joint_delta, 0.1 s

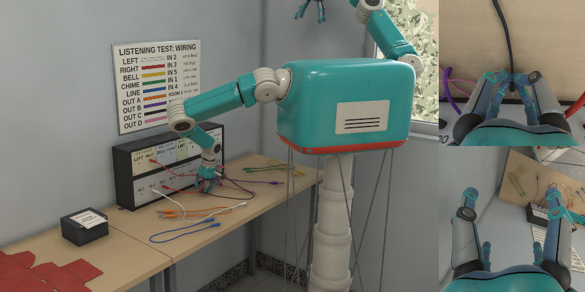R joints 136 27 -87 28 124 -115 -62, 480 -90 1487, 14 10 -98, -17 98 7, 126, tips 0 -73 123, 72 0 123, 0 72 123, -72 0 123. L joints 27 69 -69 103 45 -55 47, 347 431 775, 15 12 -98, -98 13 -14, 6, tips 0 6 120, 7 0 120, 0 -14 123, -14 0 123. Torso joints 549. Base. Camera -1316 776 1485, 93 -23 -29, -24 -97 -1

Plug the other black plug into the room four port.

R500501500503500501501500m500500500 L507528511535519487499494t500482488i474500479m500532475r533500475 B500500500
